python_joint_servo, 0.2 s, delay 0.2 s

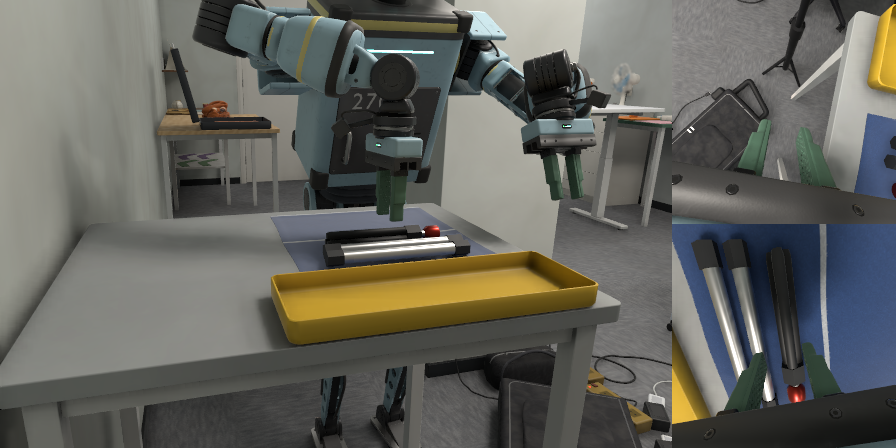R joints 121 34 -112 93 -86 73 -34, 536 -193 62, 3 -2 -100, -100 -2 -3, 40. L joints 79 17 -50 91 37 -99 47, 603 102 88, 41 -3 -91, -5 -100 0, 29. Torso joints 446. Base. Camera 1275 -542 275, -91 31 -28, 33 95 1
right.servo_j([2.107, 0.597, -1.950, 1.619, -1.495, 1.276, -0.596])
right.gripper.move(0.040)
left.servo_j([1.383, 0.294, -0.880, 1.587, 0.644, -1.729, 0.812])
left.gripper.move(0.029)
torso.move(0.446)
base.move(0.000, 0.000, 0.000)

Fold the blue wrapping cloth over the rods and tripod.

right.servo_j([2.137, 0.619, -1.991, 1.607, -1.554, 1.261, -0.899])
left.servo_j([1.408, 0.202, -0.910, 1.491, 0.607, -1.705, 0.828])
